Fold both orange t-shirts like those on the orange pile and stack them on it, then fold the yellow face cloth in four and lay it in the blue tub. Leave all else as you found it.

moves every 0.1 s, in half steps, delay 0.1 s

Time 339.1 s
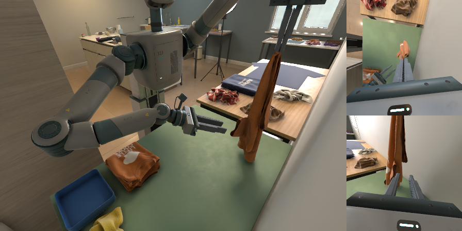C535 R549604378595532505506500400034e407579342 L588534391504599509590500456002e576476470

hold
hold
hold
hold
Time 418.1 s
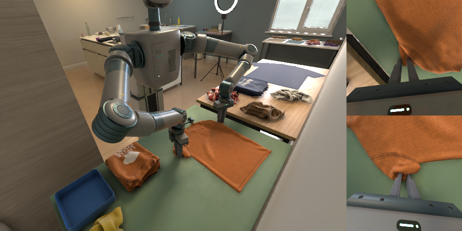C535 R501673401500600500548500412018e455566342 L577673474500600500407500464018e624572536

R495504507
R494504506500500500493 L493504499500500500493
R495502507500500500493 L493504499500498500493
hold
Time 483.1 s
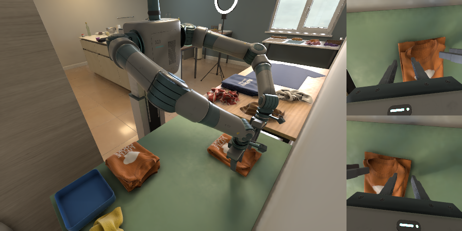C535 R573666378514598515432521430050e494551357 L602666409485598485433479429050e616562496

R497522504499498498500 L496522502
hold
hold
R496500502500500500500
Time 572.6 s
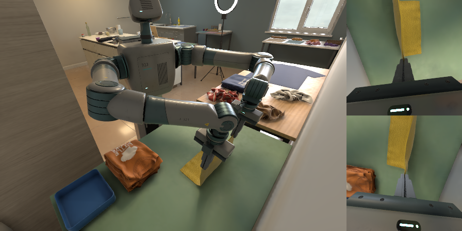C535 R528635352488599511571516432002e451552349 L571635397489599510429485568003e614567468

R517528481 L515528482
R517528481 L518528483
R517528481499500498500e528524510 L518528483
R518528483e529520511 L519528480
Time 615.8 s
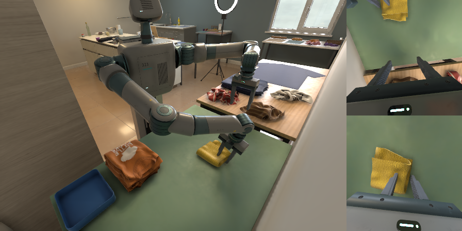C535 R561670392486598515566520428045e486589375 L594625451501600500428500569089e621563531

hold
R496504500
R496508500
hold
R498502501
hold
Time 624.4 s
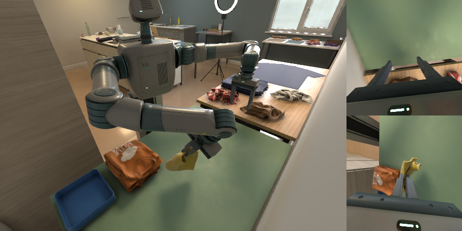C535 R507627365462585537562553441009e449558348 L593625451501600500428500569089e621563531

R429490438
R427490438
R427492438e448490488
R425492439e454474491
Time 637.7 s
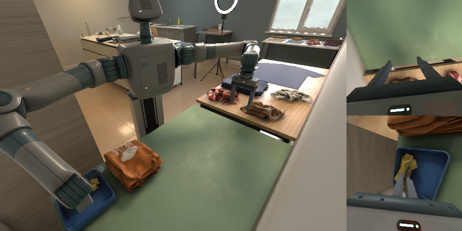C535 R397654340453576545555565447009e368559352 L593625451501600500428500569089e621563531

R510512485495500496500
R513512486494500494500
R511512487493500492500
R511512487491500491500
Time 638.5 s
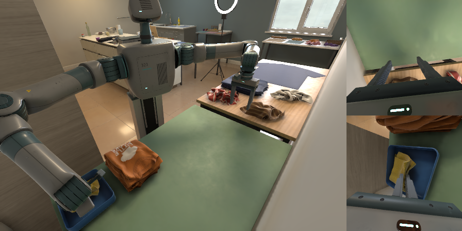C535 R400659335459582539559557443009e367561352 L593625451501600500428500569089e621563531

R511514487490500490500
R509514488489500488500
R510516490489500488500
R509518491489500488500
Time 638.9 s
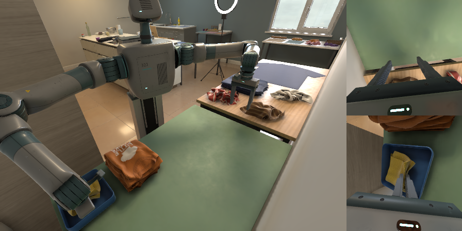C535 R402661333463586535562551440009e366561352 L593625451501600500428500569089e621563531

R510518492488500486500
R508518493488500486500
R504516495488500486500
R504514498489500488500
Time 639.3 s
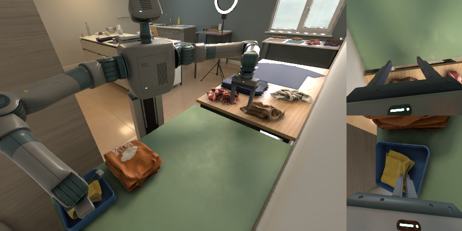C535 R404664332469590529565543437009e363562354 L593625451501600500428500569089e621563531

hold
hold
hold
hold
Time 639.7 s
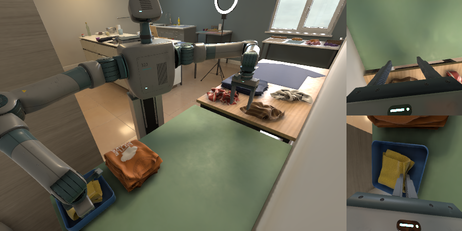C535 R404666331473593526567538436009e360563356 L593625451501600500428500569089e621563531

R499502503496500497500
R499506503495500496500
R500510504493500492500
R501510506493500492500
R501510506493500492500
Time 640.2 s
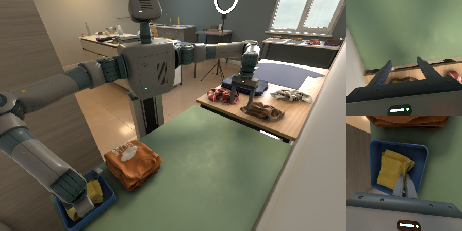C535 R404667332475594524568535435009e359563356 L593625451501600500428500569089e621563531

R501510506493500492500
R498508505
hold
hold
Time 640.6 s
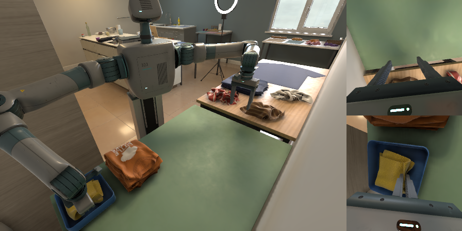C535 R404668332478595521569531434009e356563358 L593625451501600500428500569089e621563531

hold
R500502500497500499519
R503500496496500497521
R506494494494500497500
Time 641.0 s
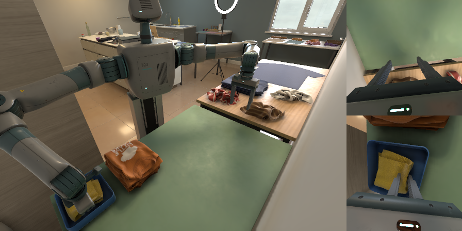C535 R405669332478595521569530434030e356564358 L593625451501600500428500569089e621563531

R510486492493500492500
R510480492493500492500
R508478493493500492500
R504476495494500494500
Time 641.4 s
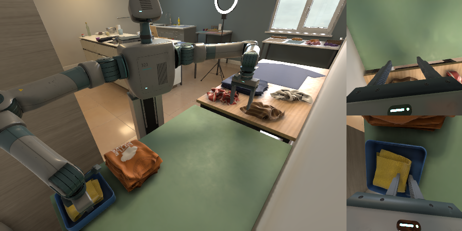C535 R406667331482597518570525433030e354563359 L593625451501600500428500569089e621563531

R504476498495500496500
R502476499495500496500
R502474499
R502474499496500497500e494486506
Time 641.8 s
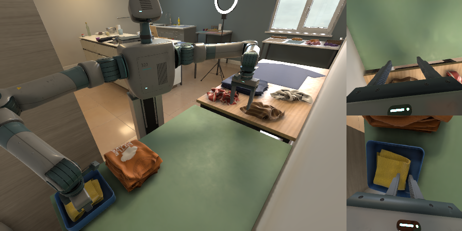C535 R406663330484598515571522433030e351562361 L593625451501600500428500569089e621563531

R504474498
R503476501499500498500
R504476500499500498500
R502476499
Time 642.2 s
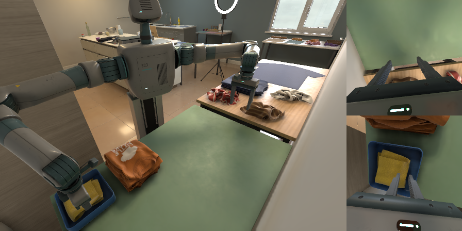C535 R407659330485598514571520432030e350560362 L593625451501600500428500569089e621563531

R502476499499500498500
R500474500
R502474499499500498500
R502474499497500499500
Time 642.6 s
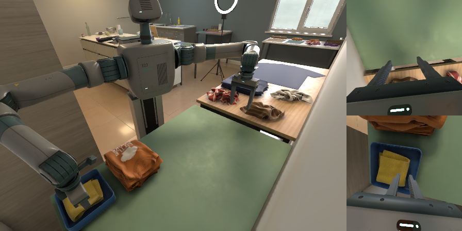C535 R407656329486598513571519432030e349560363 L593625451501600500428500569089e621563531

R502476499
R501478502497500499500
R501482502499500498500
hold
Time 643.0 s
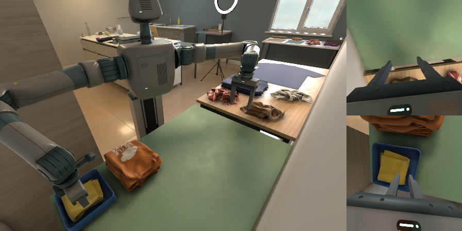C535 R408652329487598512571518432030e348559364 L593625451501600500428500569089e621563531

hold
hold
hold
R502482499499500498540 L499498503500500500515
R507466496
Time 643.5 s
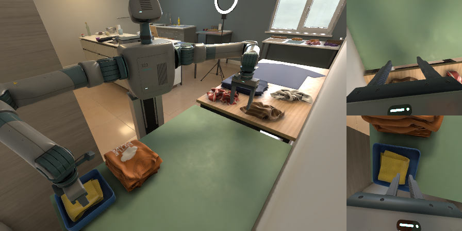C535 R408651329487598512571517432030e347559364 L593625451501600500428500569089e621563531

R515444490495500496500 L499494503
R524430485495500496500 L499492503499500503500
R530424479494500494500 L499490503
R533424477494500494540e518474488 L500490504499500503515
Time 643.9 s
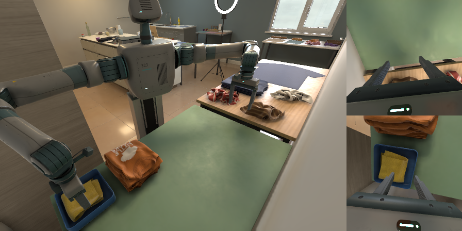C535 R410645328489599510572515432070e347557364 L593625451501600501428500569104e621563531

R538432474494500494500e524472485 L499490503
R542438472494500494500e529470482 L499490503
R546444468 L499490503
R551446465495500496500 L501486502
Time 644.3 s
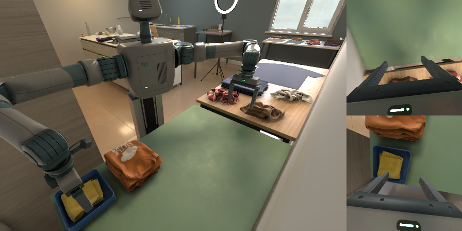C535 R416634323492599507572511431110e349553363 L593623452499600500428499569119e621562532

R557450462495500496500 L501484502
R560454460495500496500 L499484503
R566458459495500496500 L498482501
R568462458495500496518 L498482501500500500508
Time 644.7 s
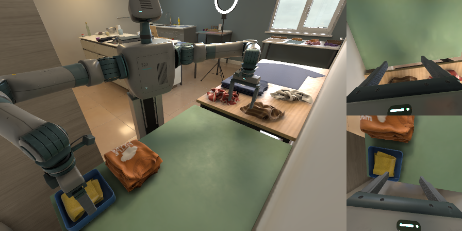C535 R424626317495600505572508431110e356549359 L593621452499600500428499569119e621562532

R568464458495500496500e565476469 L498482501
R568466458495500496500e566476470 L499482503
R568468458495500496500e569478471 L499482503
R569472460e571482472 L499482503
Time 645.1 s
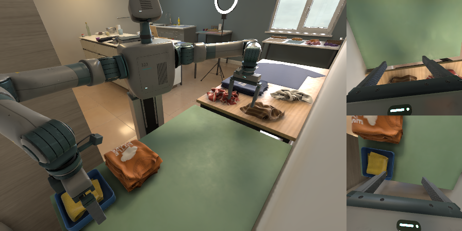C535 R435620310497600503572505431128e366545354 L593619451499600500428499569127e621561531

R570474461498500496500e574486473 L499482503
R572476460498500496500e575488475 L498482501
R572478460496500497500e578490475 L498482501
R572480460496500497500e578488480 L498482501
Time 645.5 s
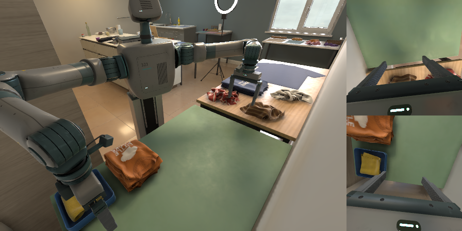C535 R446616304498600502572503431128e377543350 L593616452499600500428499569127e621560531

R564484467496500497500 L498484501
R552488474 L499488503
R532492484
L498494501
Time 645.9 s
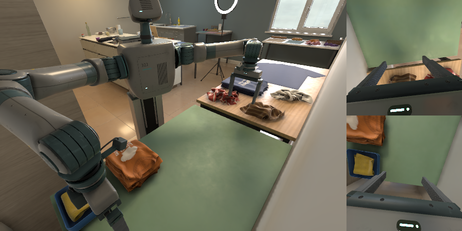C535 R457614298499600501572501431128e388541347 L593614451499600500428499569127e621560531

hold
R500498500
hold
hold
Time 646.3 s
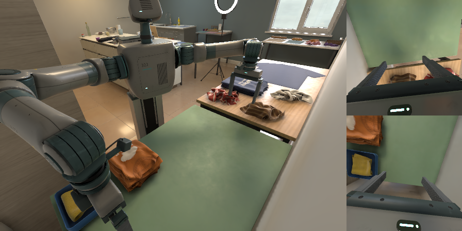C535 R459613297500600501572501431128e390541346 L593613451499600500428499569127e621559531

hold
hold
hold
hold
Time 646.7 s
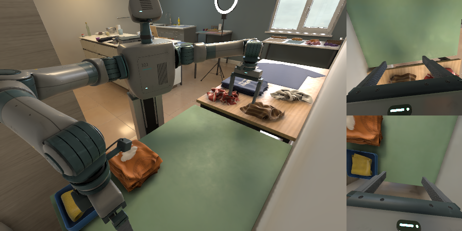C535 R459613296500600501572501431128e390541346 L593613451499600500428499569127e621559531

hold
hold
hold
hold
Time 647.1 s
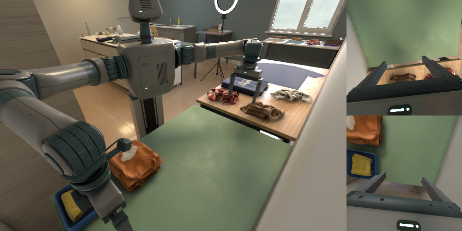C535 R459613296500600500572501431128e390541346 L593613451499600500428499569127e621559531

done
